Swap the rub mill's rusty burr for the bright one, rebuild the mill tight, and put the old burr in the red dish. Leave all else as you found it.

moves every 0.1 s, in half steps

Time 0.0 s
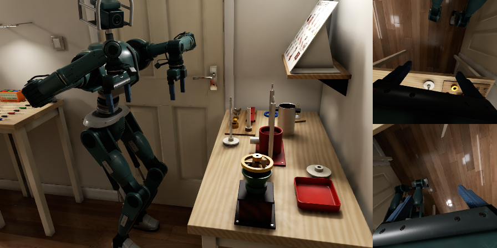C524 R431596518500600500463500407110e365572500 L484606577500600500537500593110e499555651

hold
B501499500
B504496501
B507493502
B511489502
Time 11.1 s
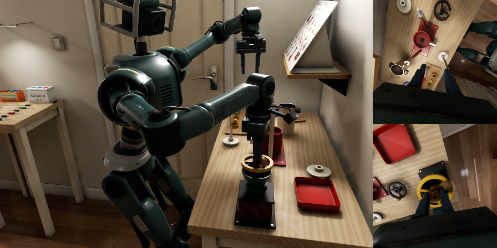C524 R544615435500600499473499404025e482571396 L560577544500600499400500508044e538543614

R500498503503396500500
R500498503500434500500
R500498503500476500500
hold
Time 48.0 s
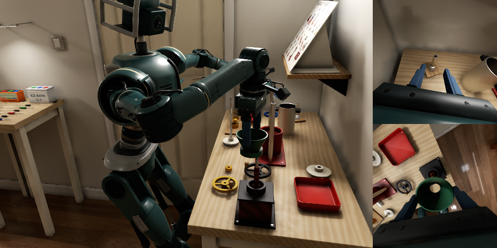C524 R538597436500600500451500413086e479563395 L626633624576553462456500410044e513577645

R414536507
R417556507
R422564505
R435574505
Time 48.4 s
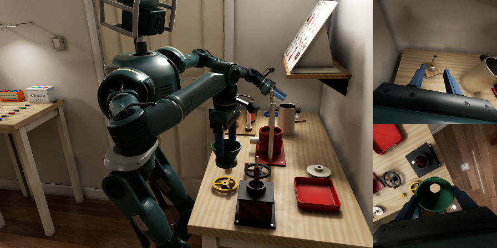C524 R520608438500600500451500413086e464568390 L626633624576553462456500410044e513577645

R450584504
R468592505
R482598504
R493598501
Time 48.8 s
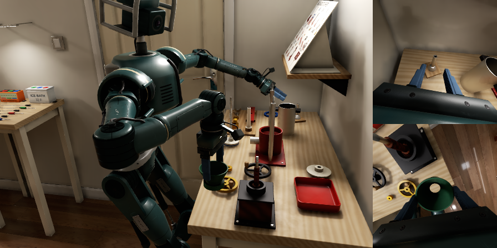C524 R512628439500600500451500413086e457574388 L625633624576553462456500410044e513577645

R497596500
R500588500
R501576502
R501552502
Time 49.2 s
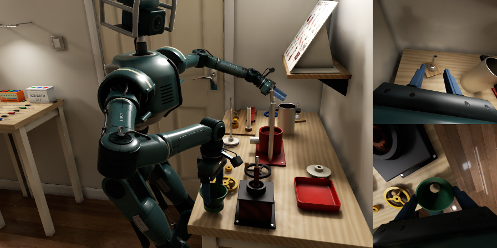C524 R512645439500600500451500413086e458580389 L626633624576553463456500410044e513577645

R500530500
R499512498
R500504500
hold
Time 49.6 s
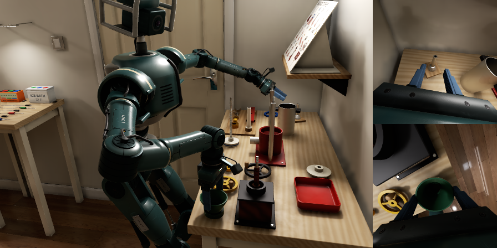C524 R512651439500600500452500413086e458581389 L626633624576553463456500410044e513577645

hold
R500500500500500500510
hold
hold
hold
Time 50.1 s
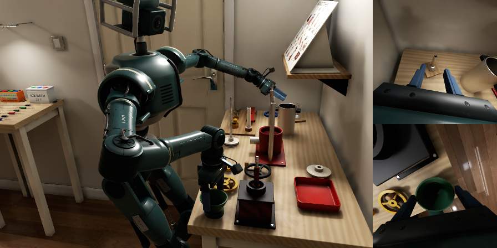C524 R512651439500600500452500413096e458581389 L626633624576553463456500410044e513577645

R500496500
R500476500
R502452499
R513430497500498497500
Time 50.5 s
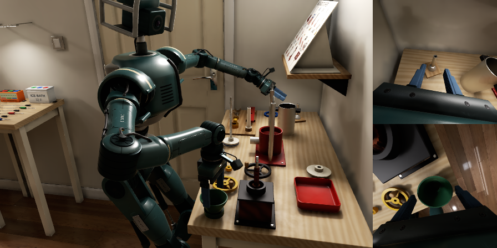C524 R512648439500600500451500413096e457580389 L626633624576553463456500410044e513577645

R529418498498498494460e513474500
R548420496495496491460e527472502
R565426495493496488460
R572430494492496486460
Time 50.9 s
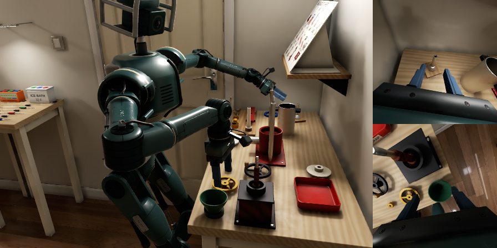C524 R522629438507600497454500411075e462574389 L626633624576553463456500410044e513577645

R571432493493494485461
R571432493493494485500
R571436493493494485500
R568458495492496486500
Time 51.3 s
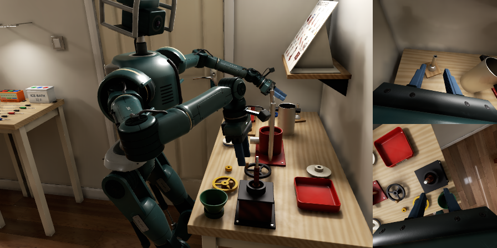C524 R537614436518598492458500409039e471570391 L625633624576553463456500410044e513577645

R558484495493496488500
R535498496
R512508499
R501544502
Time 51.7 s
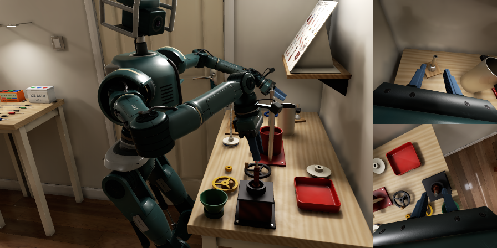C524 R545613435523597489459500409036e476570393 L626633624576553463456500410044e513577645

R500580500
R499578498
R498556501
R498528501
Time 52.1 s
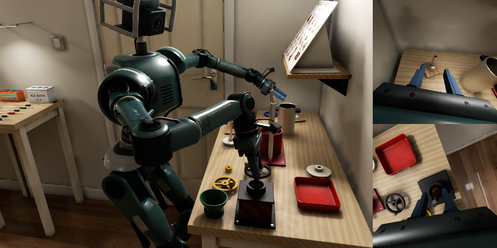C524 R545627435523597489459500409036e475576393 L626633624576553463456500410044e513577645

R500510500e500496500
hold
R500498500502500499464
hold
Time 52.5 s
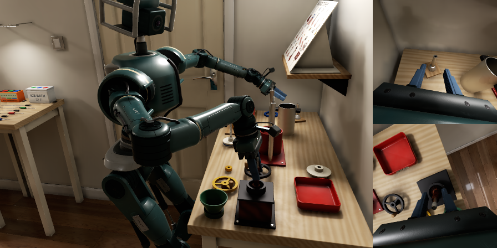C524 R545629435523597490459500409030e475575393 L626633624576553463456500410044e513577645

hold
hold
hold
hold
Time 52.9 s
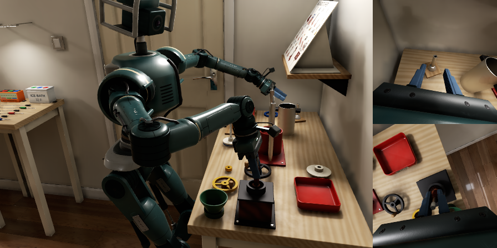C524 R545629435523597489459500409014e475575393 L626633624576553463456500410044e513577645

hold
hold
R501472502 L523514490
R501442502500500500500 L550532479
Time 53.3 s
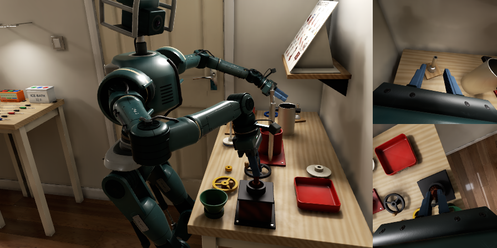C524 R545627435523597489459500409014e475575393 L627634624576553463456500410044e515578643

R501414502 L569546468
R501398502 L574550467
R501388502 L562542472
R505396503500498500500 L544530481501498502460
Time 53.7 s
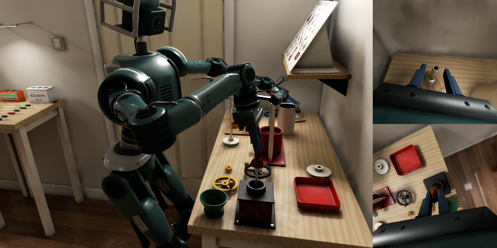C524 R545606435523597489459500409014e476568393 L641644617576553462456499410044e530587631

R529432511500492500500 L523514490503498500460
R556474519500484497500 L508504497502500499461
R573518521500480497500
R580550524500478500500e548514526
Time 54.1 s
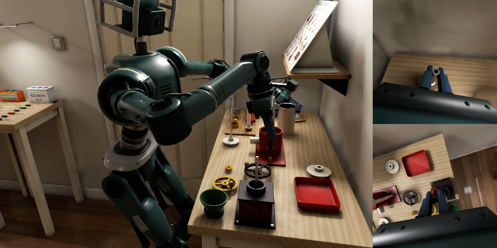C524 R557601439524597492470500404014e485565398 L644646615576553463456500410014e533588627

R583564524500476500500e553518532
R584564526500476500500e553524535
R584564526500476497500e554526539
R584564526500476497500 L500500500
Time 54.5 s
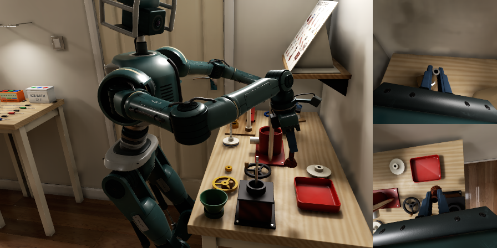C524 R575615444525597497488500401014e497570405 L644646615576553463456500410014e533588627

R582564527500476497500
R582566527499476498500
R581568525499478498500
R573568521500480500500
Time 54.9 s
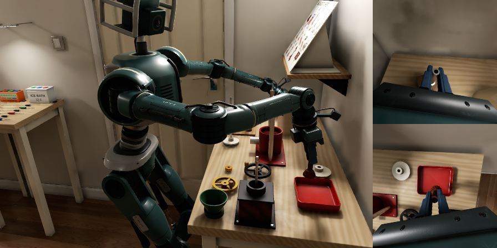C524 R593629450525597501505500400014e509576417 L644646615576553463456500410014e533588627

R547564514502486499500
R523554507500492497500
R508532501
hold
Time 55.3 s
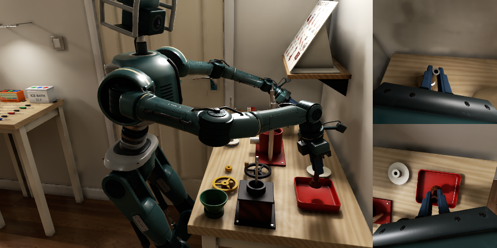C524 R597639451526597503511500401014e513581424 L644646615576553463456500410014e533588627

hold
hold
R500516500 L500480500
R500532500 L500460500
R500540500 L498450501
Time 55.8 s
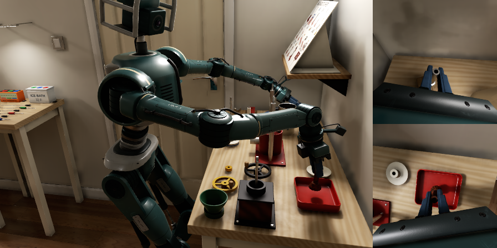C524 R598642451526597503511500401014e513583424 L644642615576553463456500410014e532586629

R500536500 L497456500
R500528500 L498474501
R499518498
R499510498
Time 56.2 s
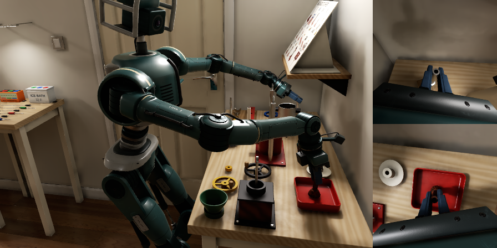C524 R597649451526597503511500401014e513586425 L644636615576553463456500410014e531582631

R500502500
hold
hold
hold
R500500500500500500514
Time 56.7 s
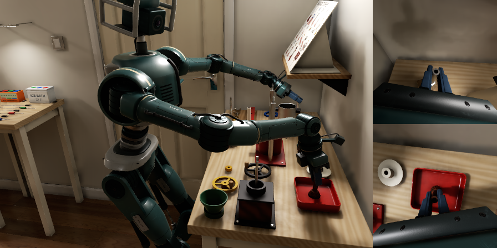C524 R598649451526597503511500401014e513586425 L644636615576553463456500410014e531582631

hold
hold
hold
R500498500 L496498498
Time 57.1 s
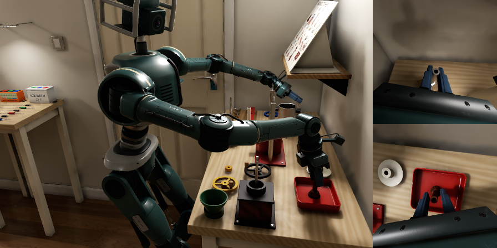C524 R598649451526597503511500401028e513586425 L644636615576553463456500410014e531582631

R500486500 L472500499500504500500
R500472500 L440500499500508500500
R499456498 L414496494498514501500
R496444495500502500540 L398488486498518501500
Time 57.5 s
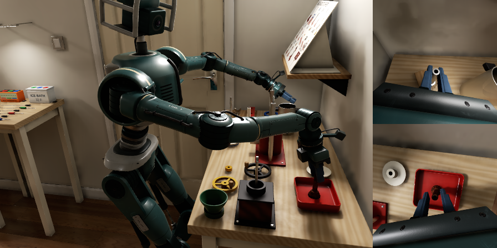C524 R598644451526597503511500401028e513584425 L633636615574553459451500413014e522580639

R484434477501508504540 L393478477500518500500
R469434454501516507540 L397466469499520498500
R456450431502522509540 L405454460499520498500
R446470418503528510540 L413444454500520500500
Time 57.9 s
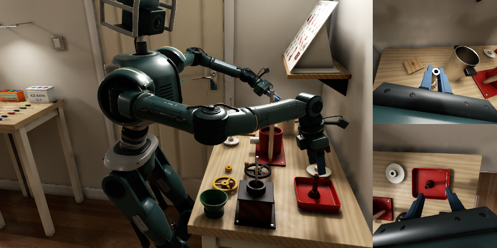C524 R592630442522598501500501400057e508577417 L611629609568553449440500420014e503574649

R441480412503530513540 L421436448498518501500
R442480411503530513540 L428432444498518501500
R444478412503530513534 L433430444500518500500e450494511
R442478411503530513500 L435428440500518500500e456498509
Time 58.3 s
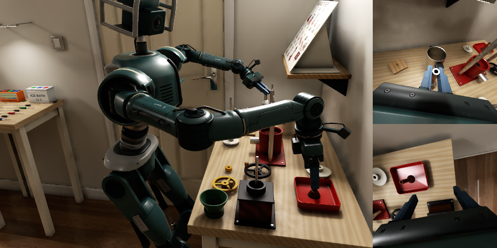C524 R580626425514599499480502402089e498575406 L596617600561553442431500427014e490571653

R441478412503530513500 L436430435500516500500e464500506
R442478413501530512500 L440434430500516500500
R442484413501530512500 L445440424500516500500
R446490418501528512500 L450444417498514501500
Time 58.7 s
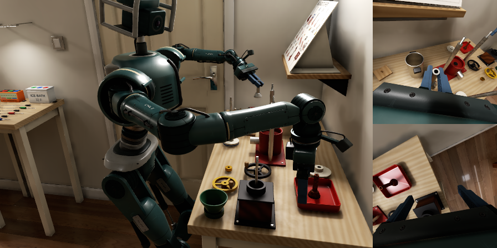C524 R566621404504600499455501411109e489573399 L581601583553553434422500437014e484571653

R461512441502520509500 L455450411498512501500
R480530468501510504500 L460456407500510500500
R493528488500504503500 L466462402500510500500
L469466399499510498500
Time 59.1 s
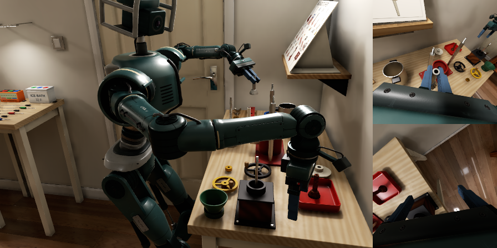C524 R560625396500600500447500415109e485574397 L572591563548554430418500443014e491570653

L471468398499508498500
L471468398498508501500
L472468400498508501500
Re502500499 L472470400500508500500e593492457
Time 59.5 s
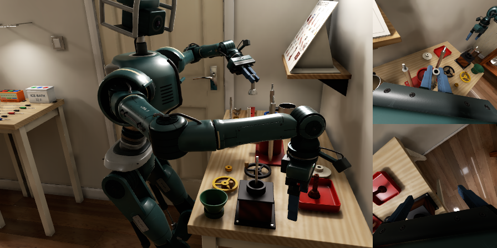C524 R560625396500600500447500415109e485574397 L566585541543553427414500449014e508571647

L472470397500508500500e598482446
L472472397500506500500
L471480398498506501500
L470484397498506501500
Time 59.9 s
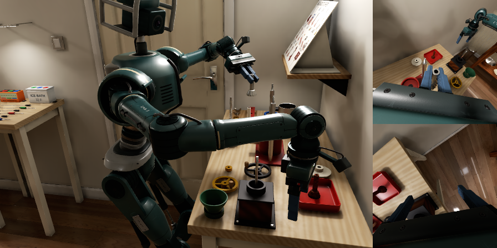C524 R560625396500600500447500415109e485574397 L559579519539553425412500453014e529568633

L471492395500504500500
L471498395499504498500e574484396
L471506395e563484392
L470512397500502500500
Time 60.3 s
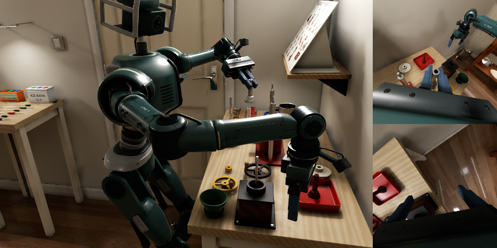C524 R560625396500600500447500415109e485574397 L553579496538553424410500456014e546564611

L471518398
L472522397
L472524397e524500385
L471524398
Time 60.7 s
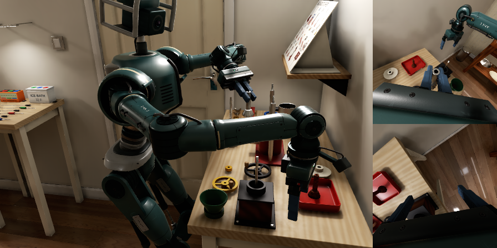C524 R560625396500600500447500415109e485574397 L546583474537553424410500456014e553564585

L472522400
L472524400
L472524400e487508393
L472524400e480508396
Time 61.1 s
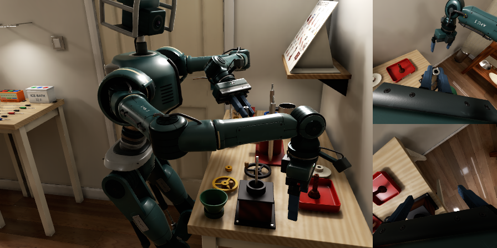C524 R560625396500600500447500415109e485574397 L540588452537553424410500456014e553566561

L474522399e473508401
L475522403e467506406
L478518420
L485512443
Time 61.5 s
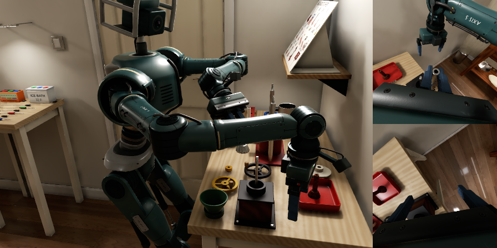C524 R560625396500600500447500415109e485574397 L534593431537553424410500456014e546568541

L494508469
hold
hold
hold
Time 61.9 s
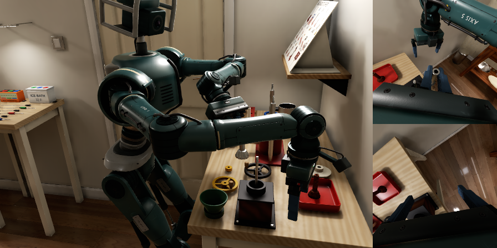C524 R560625396500600500447500415109e485574397 L533594427537553424410500456014e544569538

hold
hold
L523502510
L543504519
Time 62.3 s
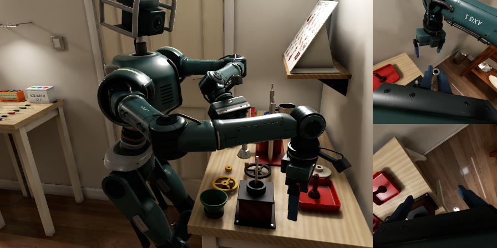C524 R560625396500600500447500415109e485574397 L536594429537553424410500456014e545569539

L553506522
L548508518
L531510511
L515512506
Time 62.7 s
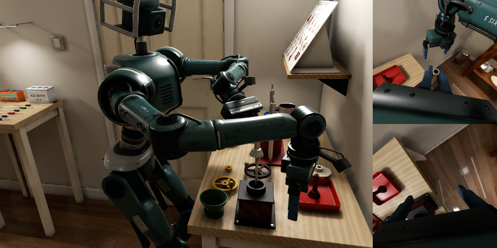C524 R560625396500600500447500415109e485574397 L544596432537553424410500456014e548571545

L504514502
L500514500
L498516501
L500514500
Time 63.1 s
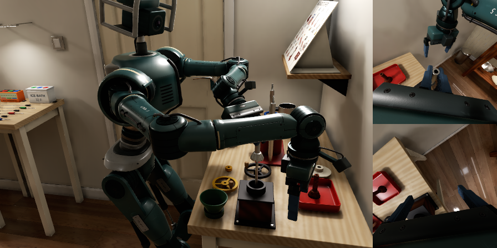C524 R560625396500600500447500415109e485574397 L545600432537553424410500456014e548573546

L500508500
hold
hold
L500500500
Le501490502
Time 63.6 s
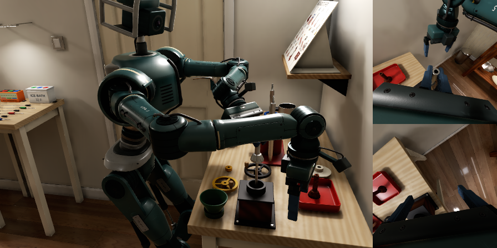C524 R560625396500600500447500415109e485574397 L545601432537553424410500456014e548573546

Le500474500
Le500456503
Le496446498
Le496454501
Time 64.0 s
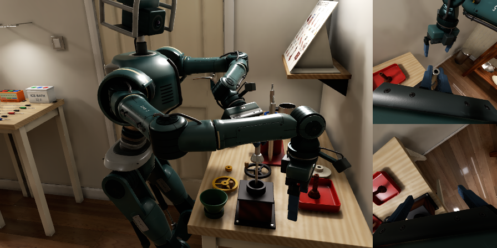C524 R560626396500600500447500415109e485574397 L545601432537553424410500456014e548565546

hold
hold
hold
L500520500
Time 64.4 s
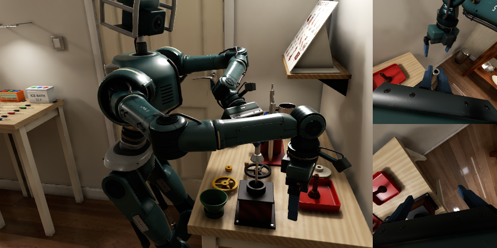C524 R560625396500600500447500415109e485574397 L545601432537553424410500456014e547562546

L500544500
L500558500e501534494
L500564500e499538493
Re500498500 L500566500e499542496
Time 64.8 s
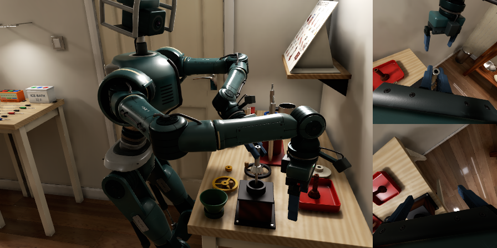C524 R560625396500600500447500415109e485574397 L545612432537553424410500456014e548569545

L500566500e499546498
L500560500e498538497
L500548500
L500536500
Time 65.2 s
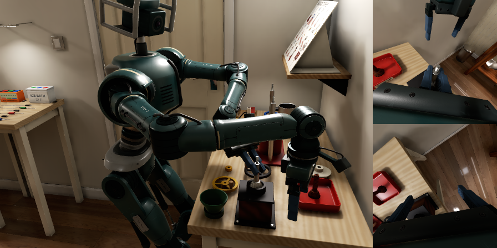C524 R560625396500600500447500415109e485574397 L545625432537553424410500456014e547578544

L500524500
hold
hold
hold
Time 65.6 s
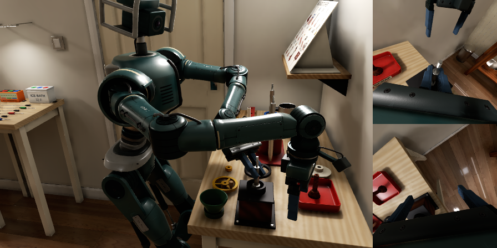C524 R560625396500600500447500415109e485574397 L545627432537553423410500456014e547580544

L500510500501500502514
hold
hold
hold
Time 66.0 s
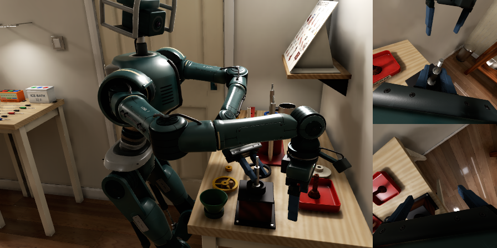C524 R560625396500600500447500415109e485574397 L545628432537553424410499456028e547581544

R500484500 L494490512
R500460500 L485476532
R492436506 L474462554
R478422520 L466450570e521464552
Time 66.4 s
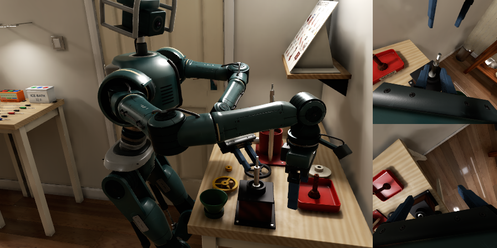C524 R559615397500600500447500415109e485571397 L541622440537553424410499456028e549578549

R457432536500498500500 L468444579503498500532e519452554
R437462552 L476444585505496503500e516448559
R424488562501498502500 L488446588511494507500
R422498569501498502500 L505446590516492510500
